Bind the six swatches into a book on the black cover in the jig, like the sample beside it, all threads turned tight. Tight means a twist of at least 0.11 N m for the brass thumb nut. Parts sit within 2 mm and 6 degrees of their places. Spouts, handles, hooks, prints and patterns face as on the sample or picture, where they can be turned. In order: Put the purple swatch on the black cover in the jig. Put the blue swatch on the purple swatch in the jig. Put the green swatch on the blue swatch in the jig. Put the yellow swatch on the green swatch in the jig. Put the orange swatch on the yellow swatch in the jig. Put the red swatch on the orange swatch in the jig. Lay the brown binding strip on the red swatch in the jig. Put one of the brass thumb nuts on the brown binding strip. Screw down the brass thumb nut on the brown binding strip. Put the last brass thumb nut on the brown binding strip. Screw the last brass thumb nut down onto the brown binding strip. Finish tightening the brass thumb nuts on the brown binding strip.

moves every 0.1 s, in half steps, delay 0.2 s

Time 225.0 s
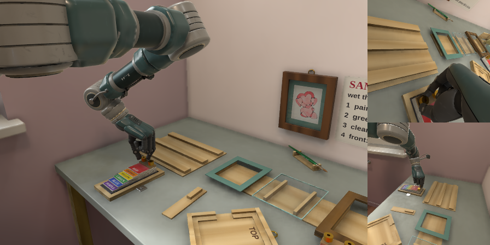C520 R467598443500600500600500490004t515532624i516560626m506543574r490541565l478539559e498507406

R496500498500530500500m500500497r500500497
R498500499500546500500m500500497l501500498
R499500497500554500500m500500497r500500497l500500498
R499500497498558499500
R499500497498558499500t507525490m500500497r500501497l500500498
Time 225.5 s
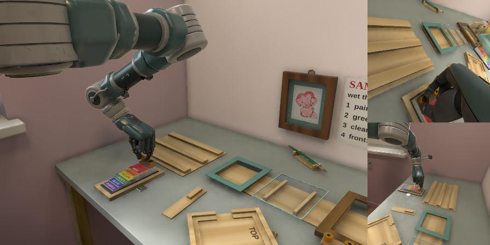C520 R467598444500600500596500471002t513534624i516558625m506544569r490541561l479540556e497508407

R497500496500552500500e492508503
R497500496500544500500t511525490m500500497r500501498l500501498
R497500496499534502500
R497500496499528502500t514525490m500501498r500501498
R497500496500516500500
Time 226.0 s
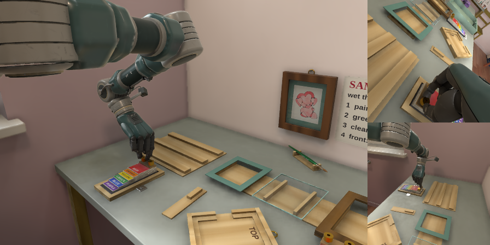C520 R467598444500600500573500431000t508535623i517557625m506544565r490541558l479540553e495511408

Rt516525490m500501499r499501499l500501499
Rt508520492
hold
hold
Rt506517493i502483491m500500501r500500501
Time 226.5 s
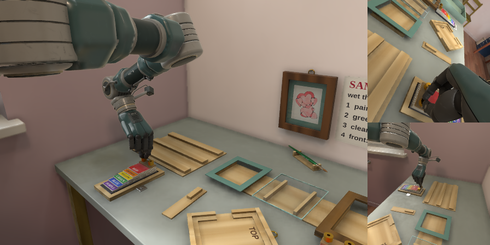C520 R468597443500600500563500422000t511539622i518552624m506545563r490543556l478542551e495511407

Rt505506498i500495497m500501503r500500503l500500502
Rt504493501i498508501m500499506r500498508l501498504
Rt503488502i498513502m500497509r500499506l501497507
Rt504486503i497515502m500497506l501498506
R497506496t504484503i497515502m500499504r500500502
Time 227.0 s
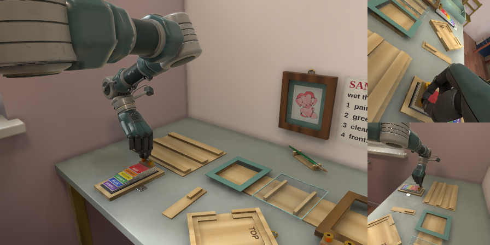C520 R467597443500600500563500422000t512539622i518554623m506545566r490542559l478541553e495511408

Rt502489502i498506501r500500502
Rt500499500i499500500m500501502l500500501
Rt499503500r500500501
R499496497r500499501
Ri500499500
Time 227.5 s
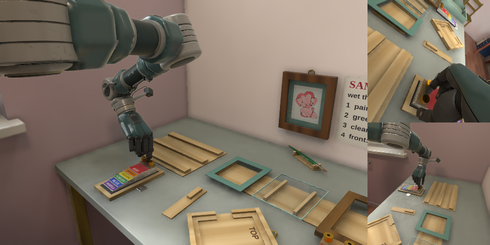C520 R467598444500600500563500423017t516523625i515568626m506543573r490541565l478539559e494512408

R499496497r500499501
R499494497
R499490497i500499500
R498490499
hold
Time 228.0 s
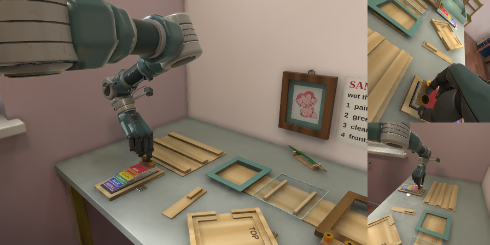C520 R467598443500600500563500423014t515527625i515567626m506543574r490540566l478539560e495511408

hold
R499498497
hold
R499498497500494500500
R499500497500456500500
R499502497502416501500
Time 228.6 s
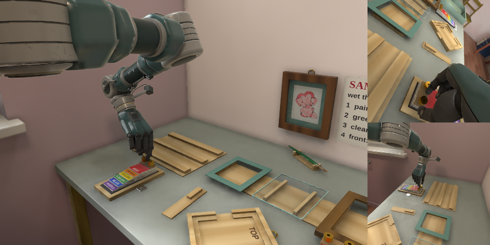C520 R467596443500600500564500423013t515527625i515567626m506543574r490540566l478539560e495511407

R497504496503392499500
R498504495501396498500e517476493
R497506496501432498500
R498506499t499504500i500496500
R498508499500496500500t500506500i501494500
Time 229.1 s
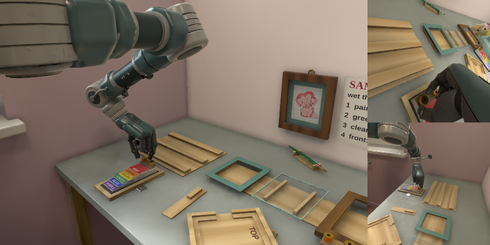C520 R467597443500600500599500485013t515527625i515567626m506543574r490540566l478539560e498507406

Rt500506500i501494500
Rt500506500i501494500
Rt500506500
Rt500506498i500493498
R498500499t501516494i502484494m500500497r500501498l501500498
Rt502525489i504475488r500500497
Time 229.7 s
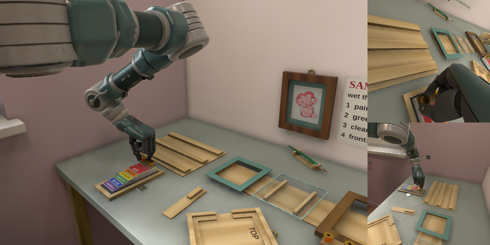C520 R467598443500600500600500490004t515533625i516561626m506543574r490540566l478539560e498507406

R499500497500502500500t503527488i505474488m500500497l501501497
R499500497500516500500t502528489i504474488m500500497r500500497
R499498497500532500500t502527489m500500497r500500497l501500497
R498498499500546500500m500500497r500500497l500500498
R499498497500554500500t504527488m500500497r500500497l500500498
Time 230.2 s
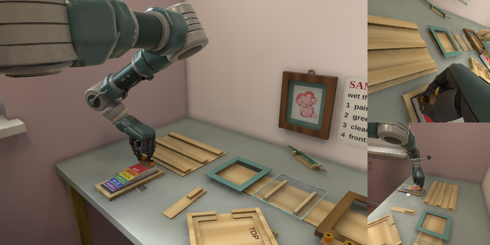C520 R467599443500600500599500483002t515534624i516559625m506543570r490540562l479540556e498507406

R497498496500558500500t506527488m500500497r500501497l500500498
R497498496500558500500
R497498496500552500500t509527489m500500497r500501498l500501498
R497498496500544500500
R495498496499534502500t513527489m500501498r500501498
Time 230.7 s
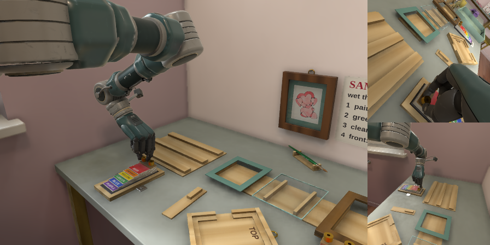C520 R467599444500600500580500440001t509535623i517558625m507544566r490541558l479540553e495511407

R495498496499526502500
R495500496499516502500t516527489m500501499r500501499l500501499
hold
R495498497
R495498497t518528488r499501499
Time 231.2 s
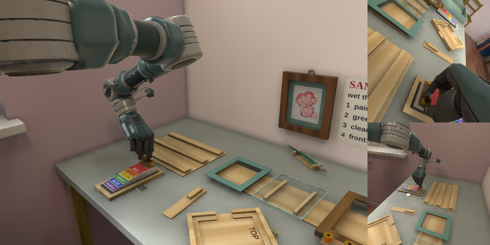C520 R468599443500600500563500422001t507535623i517557625m507545563r490542556l478541551e495512407

hold
Rt519528488i503477489
Rt510514496i501488495
Rt499500500i500499500r501500500
Rt499499500i500501500
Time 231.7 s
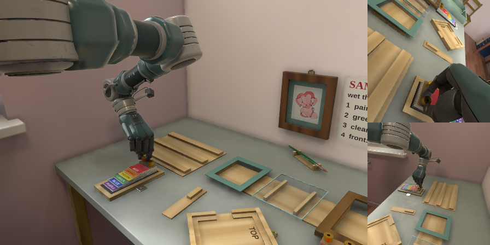C520 R468599443500600500563500422001t508535624i518557625m507545563r489543556l478542551e495513407

Rt500499500i500501500
Rt500499500i499502500
Rt500498500i499502500
Rt503494500i499506500m500499504r500498504l500499503
Rt505495500i498507499m500499506r499499503
